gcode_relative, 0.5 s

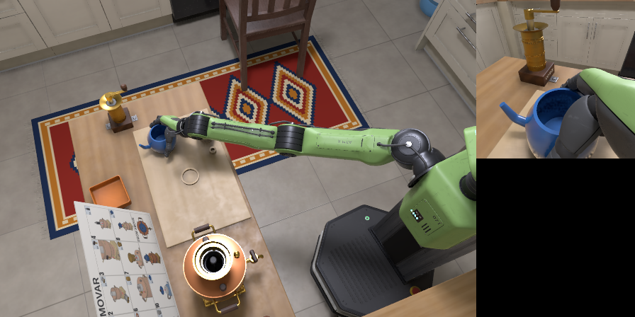R 667 -653 52, 56 0 -83, 0 -100 0, 96, tips 15 -20 119, 21 111 122, 4 109 124, -12 112 119. Camera 698 83 1249, -18 -41 -89, -90 43 -1

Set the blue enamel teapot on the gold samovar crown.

G91 G1 X0.0 Y0.0 Z0.0 A0.0 B0.0 C0.0 S93.1
M100 (thumb) 0.3 4.1 2.1
M100 (index) 0.0 1.3 -0.8
M100 (middle) 0.1 -8.0 0.3
M100 (ring) 0.1 -8.5 1.2
